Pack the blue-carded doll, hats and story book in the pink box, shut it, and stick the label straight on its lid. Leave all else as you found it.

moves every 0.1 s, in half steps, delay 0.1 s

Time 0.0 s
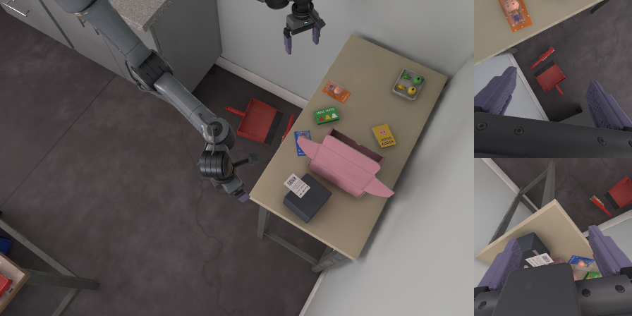C568 R492773335522597505448507585094e434719403 L549769460510597480407501462094e467728513

hold
B500500497
B499502490
B498503480
B497505470
B497506461
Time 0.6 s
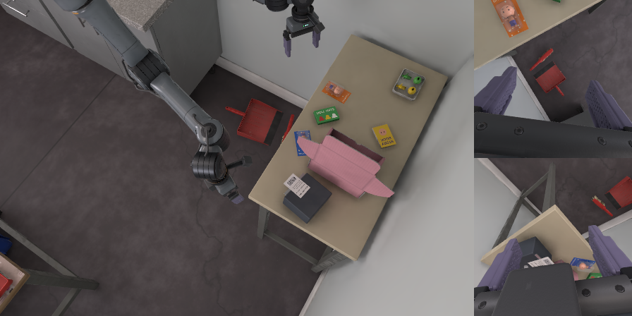C568 R482773332522597504455507589094e429719404 L548769452508597479405501469094e469728512

B496507452
B496509444
B495510438
B495511432
B494511427
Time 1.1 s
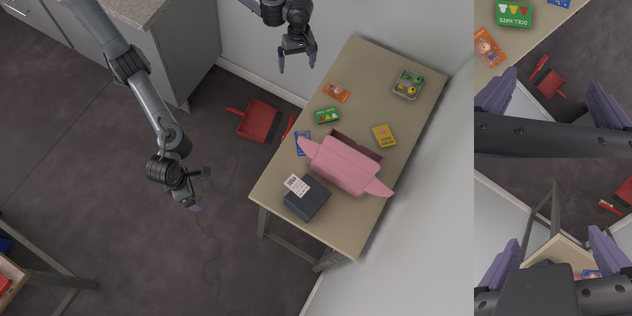C568 R447773328522597499477507597094e414719409 L539769430503597478400501492094e477728506

B494512424
B494512422
B494512421
B494512421
B494512423
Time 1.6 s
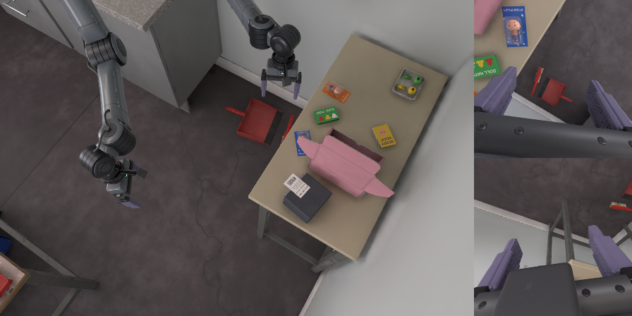C568 R402773334521597492507507600094e395719422 L521769404496597478402501522094e484728496

B495512427
B495511431
B495510436
B495509443
B496508450
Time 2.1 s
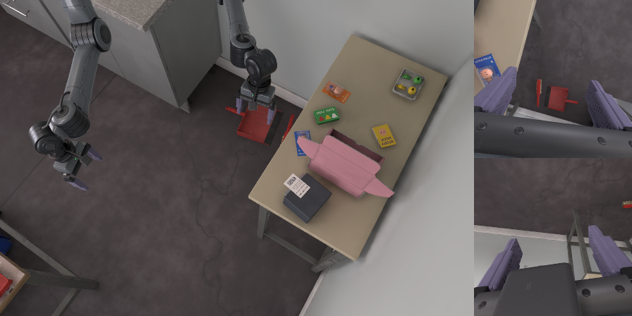C568 R369773350518597487531507595094e383719437 L501769389491597480411501545094e488728486

B497506458
B497505468
B498503477
B499502487
hold
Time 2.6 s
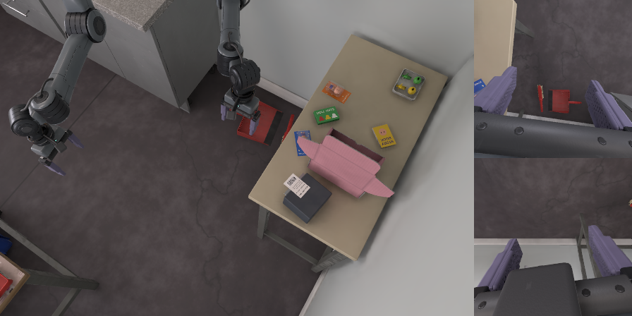C568 R357773358517597486540507592094e379719445 L493769384489597480415501553094e488728481

hold
hold
hold
L513500506500516494475
L528500511500532487500
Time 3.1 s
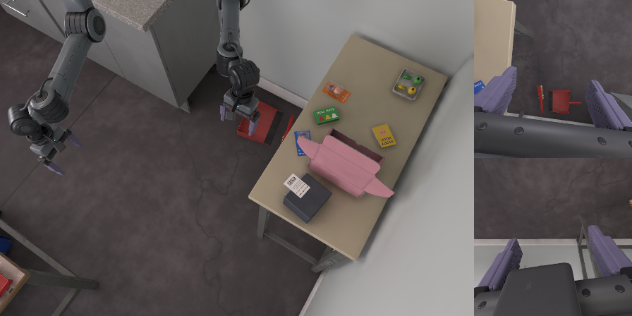C568 R358773357517597486539507592094e379719445 L494769384490598481418503557094e489728482

L542500515501544483500
L548500518501552480500
L548500520501556480500
L550500522504558480500
L550500519506558481500
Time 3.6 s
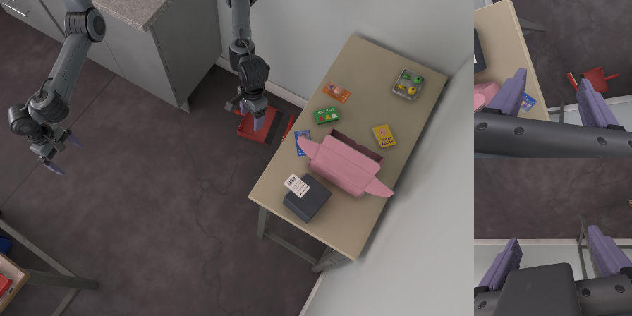C568 R358773358517597486539507592094e379719445 L508769390501599486462514591069e497729486

L551500517506558481500
L550500519507556482500
L550498522510556482500
L551498520510558482500
L550500519511558484500
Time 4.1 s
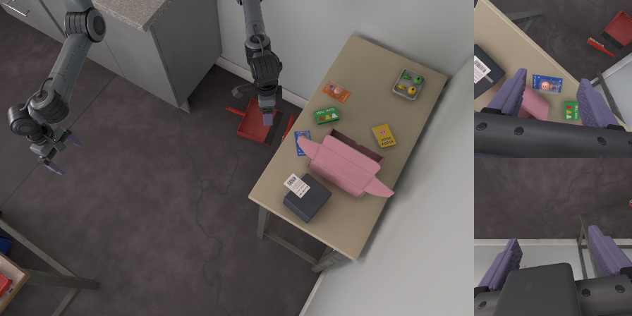C568 R358773358517597486539507592094e379719445 L520769394510599490513509599069e504728489

L550500519513556485500
L550498519513556485500
L551498520516558485500
L550500522516558485500
L550500519517556486500
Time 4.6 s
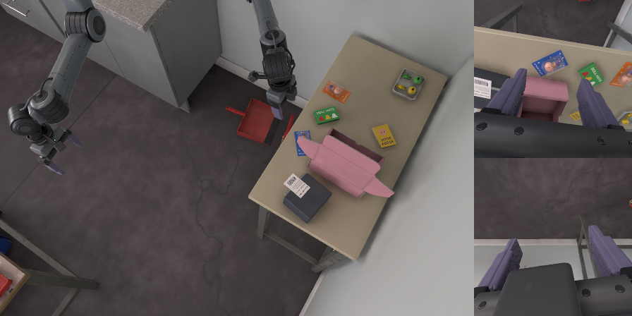C568 R358773357517597486539507592094e379719445 L534768400521598495563491577069e510728491

L550498519519556487500
L550498519520556488500
L548498520520554488500
L548498520522554490500
L551498520525556490500
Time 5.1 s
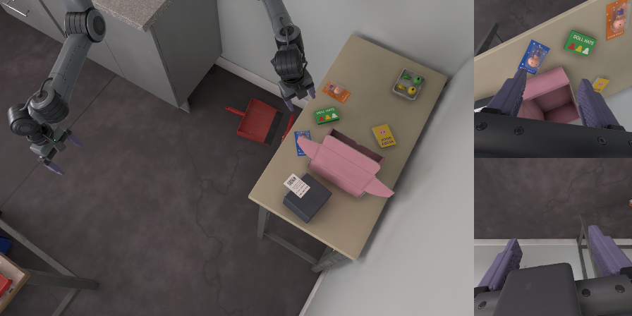C568 R358773358517597486539507592094e379719445 L549768406531595501592470525069e516726493

L551498517525554490500
L550498519525554490500
L550498519526554491500
L550498519528552492500
L550498519529552493500
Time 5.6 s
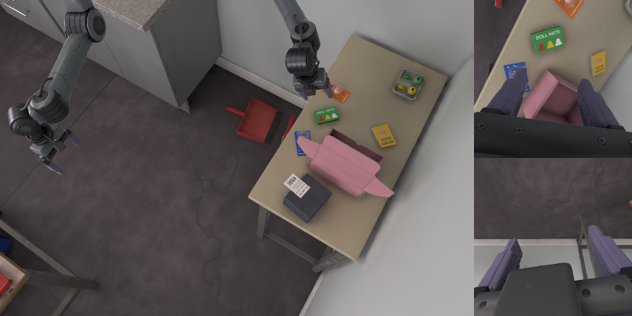C568 R358773358517597486539507592094e379719445 L562768411540591505589462474069e523724494

L550500519531552492500e525490495
L548504520532552493500e529488496
L548506520534550495500
L544516519534550495500
L538526514534550495500
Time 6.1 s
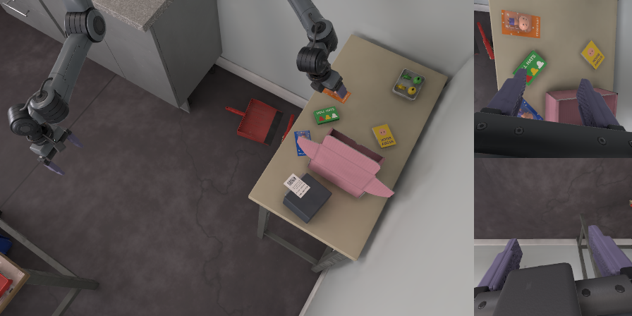C568 R358773358517597486539507592094e379719445 L576770416551586511557476421069e533720494

L525536508535548496500
L510542503535546499500
L503538503530538499500
L502528501523526498500
L500514500511514499500
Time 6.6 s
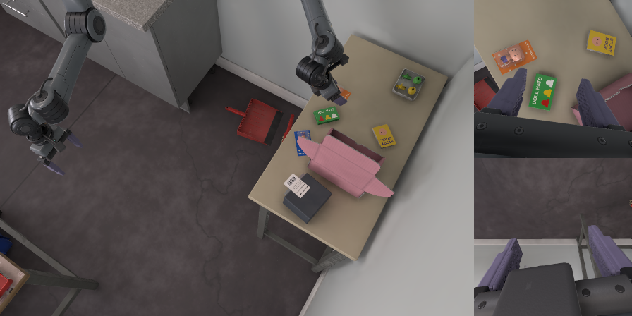C568 R358773358517597486539507592094e379719445 L579779417557581515527499404069e545713490

hold
hold
hold
L500502500
R500510500e500510500 L500510500e500510500
R500526500e500526500 L500524500e498526499
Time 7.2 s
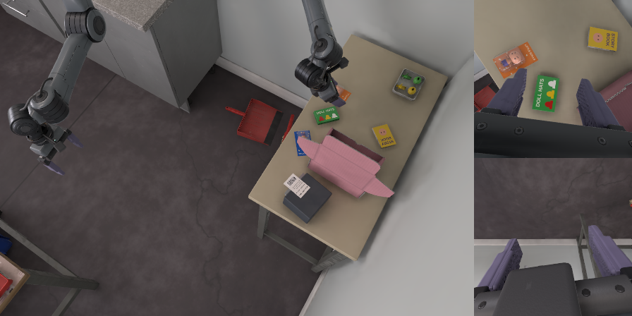C568 R358774357517597485539507592094e379720445 L579780417557581514525500403069e545713490

R502540501e501538498 L500540500e501538498
R500548500e504542498 L500550500e504538498
R500548500e506540500 L500550500e504538498
R500544500e503540500 L500544500e501538498
R500540500e500540500 L500538500e500540500
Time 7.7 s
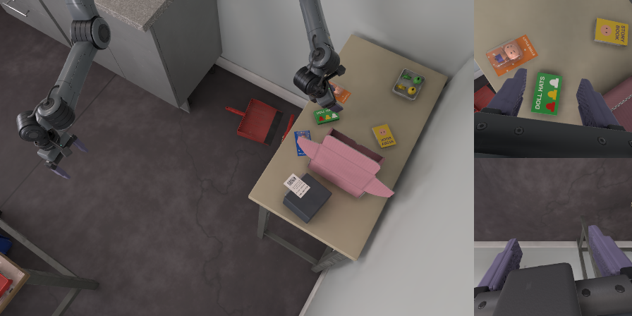C568 R358786358517597486539507592094e380731444 L579792417557581515525500403069e546724489

R500536500e497540500 L500536500e497542500
R500526500e493542502 L500526500e492546503
Re493524502
L500502500
hold
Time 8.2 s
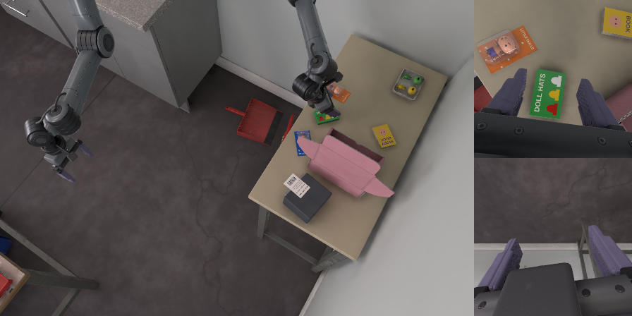C568 R358792358517598485540507592094e379738445 L579798417557581514525500403069e545732490

hold
R500502500
L500506500
L500522500
L503540500502502501500
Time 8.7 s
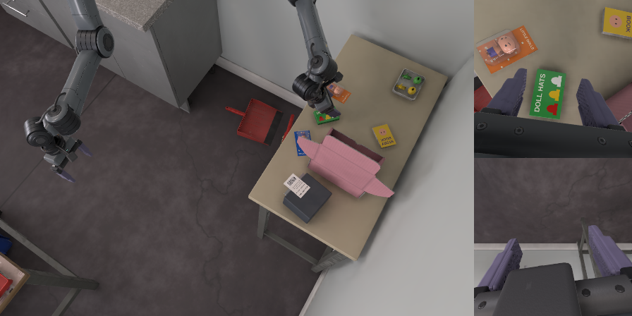C568 R358792358517597486539507592094e379738445 L579801417557581514525500403069e546731489

L504552501
L504554501
L503548503
L503536503
L502520501
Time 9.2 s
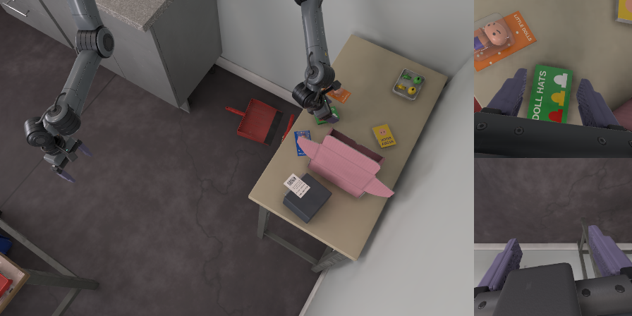C568 R358792357517597486539507592094e379738445 L580813418557581515524501403069e551727485

hold
hold
L500498500500500500496
hold
hold
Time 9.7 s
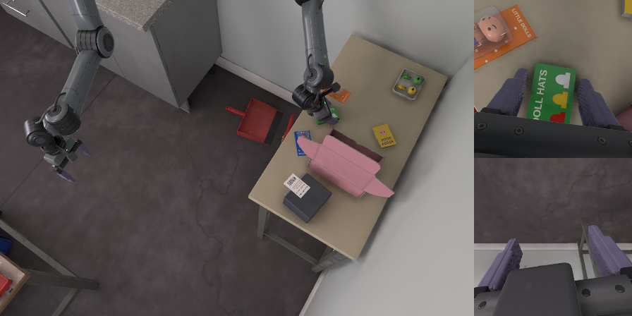C568 R358792358517597486539507592094e379738445 L580814418557581514524500403069e551727484

hold
L498502499500500500496
hold
L500500500500500500496
hold
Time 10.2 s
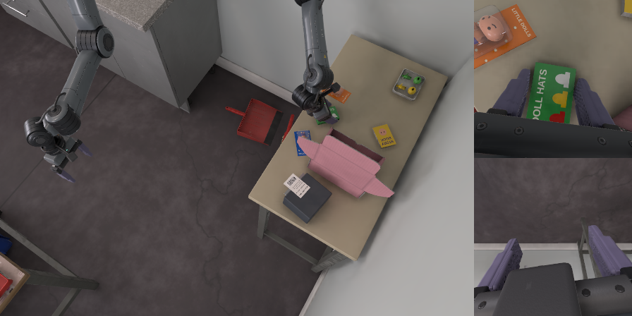C568 R358792357517597486539507592094e379738445 L580814418557581515524500403057e551727484

L500500500500500500496
L500500500
L500500500500500500496
hold
L500500500500500500496
hold
L500500500500500500505
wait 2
L500476500
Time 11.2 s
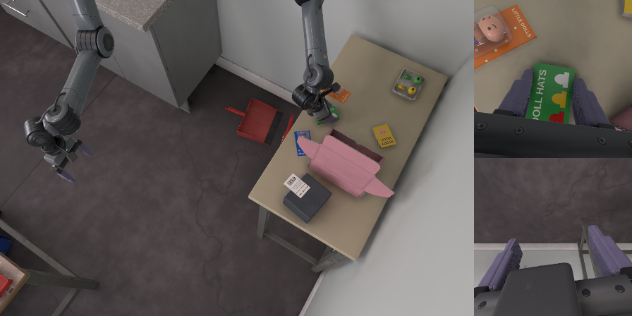C568 R358792358517597486539507592094e379738445 L580814418557581514524500403053e551727484

L500450500
L500426500
L498412499500502500500
L503410487500508500500
R500500500 L508420470501514498500
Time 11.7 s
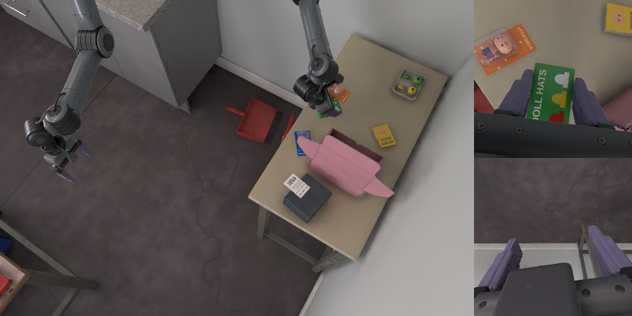C568 R358792358517597486539507592094e379738445 L580794417557582512521500402053e544732490

L512448437501528498500
L511478407500540500500
L515492397500546500500
L515500397500546500500
L512504400499546502500
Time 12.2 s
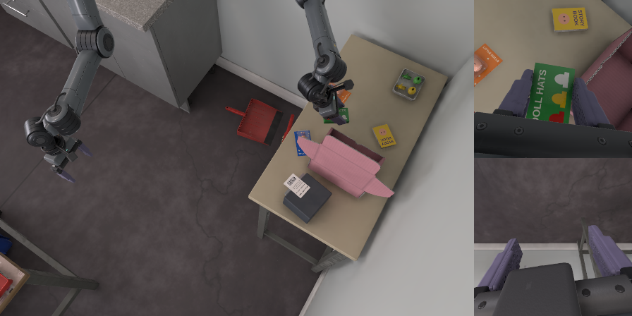C568 R358792357517597486539507592094e379738445 L583787396559581495490501401053e557720477

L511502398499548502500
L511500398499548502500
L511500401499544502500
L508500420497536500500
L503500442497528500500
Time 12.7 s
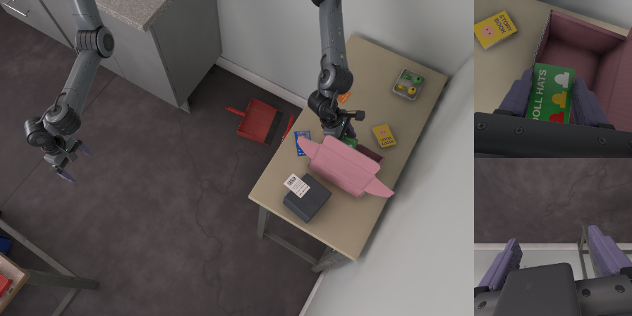C568 R358792357517597486539507592094e379738445 L586788369551581472451501413053e561710465

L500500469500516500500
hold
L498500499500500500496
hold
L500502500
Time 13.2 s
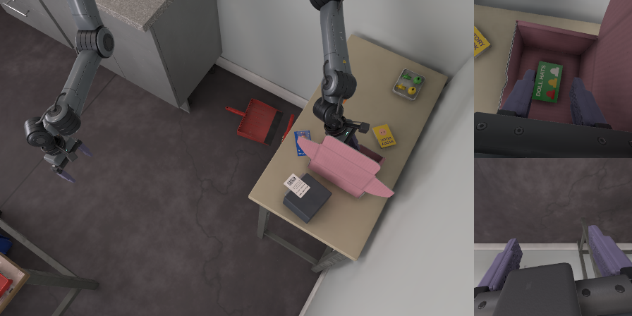C568 R358792358517597486539507592094e379738445 L586787364548581467442501418049e561709463

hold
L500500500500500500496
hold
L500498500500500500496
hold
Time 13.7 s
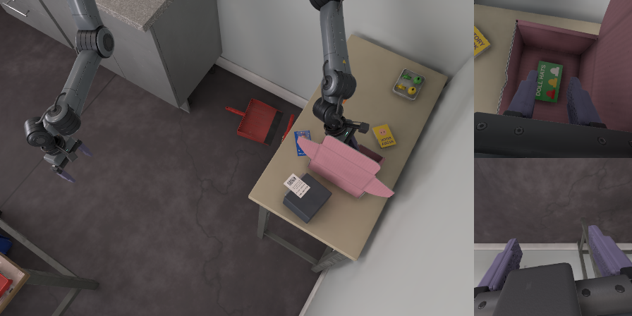C568 R358792358517597486539507592094e379738445 L586788364548581467442501418037e561709463

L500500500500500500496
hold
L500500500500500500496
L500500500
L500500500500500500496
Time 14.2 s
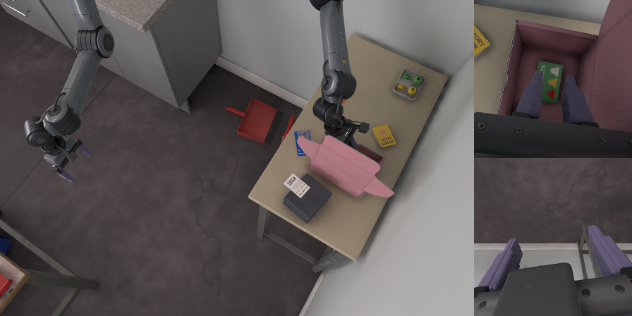C568 R358792358517597486539507592094e379738445 L586787364548581467442501418029e561709463

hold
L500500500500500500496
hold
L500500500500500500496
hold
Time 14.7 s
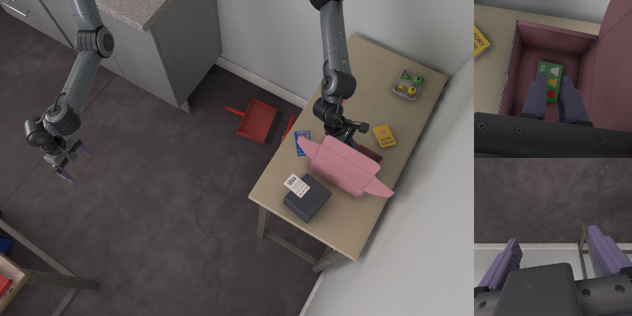C568 R358792358517597486539507592094e379738445 L586787364548581467442501418017e561709463

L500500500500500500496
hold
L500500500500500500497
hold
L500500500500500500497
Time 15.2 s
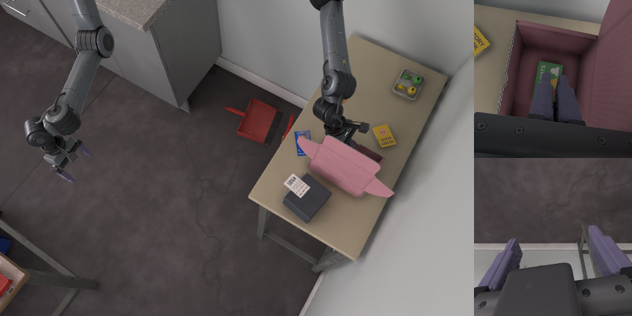C568 R358792358517597486539507592094e379738445 L586787364548581467442501418009e561709463

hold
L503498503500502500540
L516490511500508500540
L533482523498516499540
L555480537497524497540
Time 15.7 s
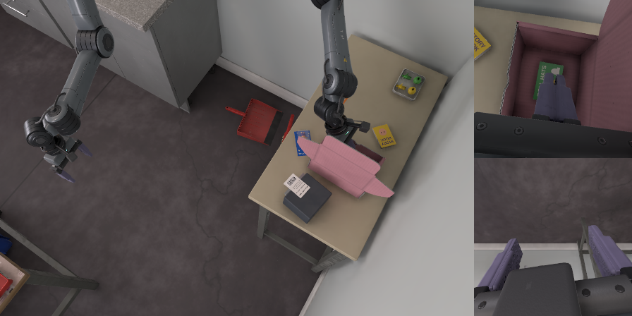C568 R357792357517597486539507592094e379738445 L589786365547581464439500421013e565706467

L569482549498528499540
L575482551498530499537
L573482550497530497500
L571484550497530497500
L571484553497530500500
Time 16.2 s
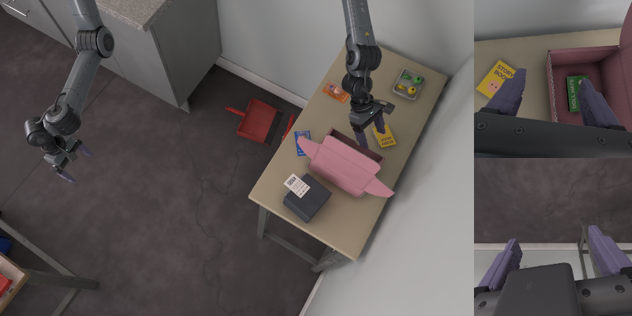C568 R358792358517597486539507592094e379738445 L609781379536579450418501442072e575690481

L574484552497530500500
L571492550497530497500
L559518542497530497500
L544542532497528500500
L520550517497522500500
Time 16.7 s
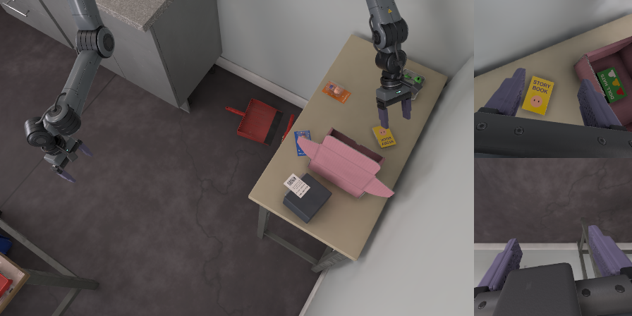C568 R358792358517597486539507592094e379738445 L626781391523577441406501465072e577686486

L502542504497516500500
L497524497
L500508497500502500500
hold
hold
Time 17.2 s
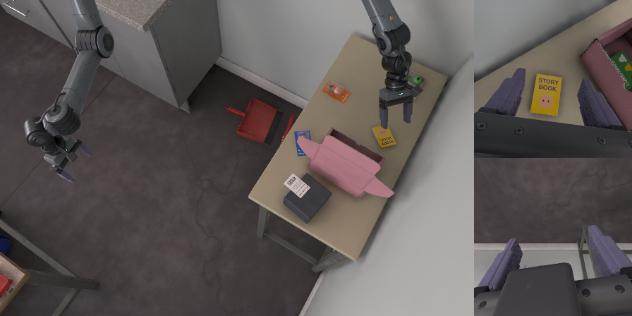C568 R358792358517597486539507592094e379738445 L627789392516576438403500475072e575692483

R500502500 L499502502
R500512500e500512500 L500512500e502512501
R500528500e500530500 L500528500e500528500
R500540500e500540500 L498540499e500540500
R499540502e500542500 L500540500e502540501
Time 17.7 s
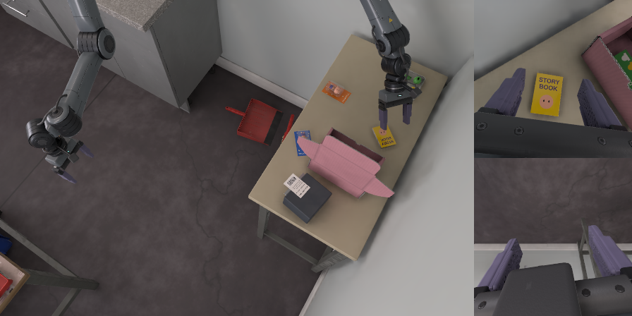C568 R358797358517597486539507592094e380743444 L627793392516577438403500475072e575697483

R500532500e497536500 L500532500e502532501
R501516498e497520500 L500516500e502516501
Le500504500
hold
hold
